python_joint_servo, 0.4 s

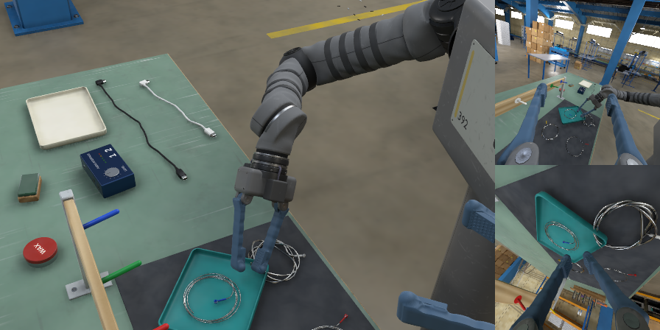R joints 53 32 -66 119 -146 78 126, 480 41 919, 28 59 -76, -88 -17 -45, 25. L joints 12 36 62 137 -102 112 -40, 332 348 1254, 68 -73 -7, -73 -68 8, 124. Camera 566 682 1660, -10 -77 -63, -99 12 0
right.servo_j([0.928, 0.567, -1.155, 2.077, -2.556, 1.357, 2.202])
right.gripper.move(0.025)
left.servo_j([0.201, 0.632, 1.089, 2.383, -1.774, 1.955, -0.691])
left.gripper.move(0.124)

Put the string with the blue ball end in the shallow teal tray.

right.servo_j([1.001, 0.690, -1.085, 2.290, -2.482, 1.474, 2.258])
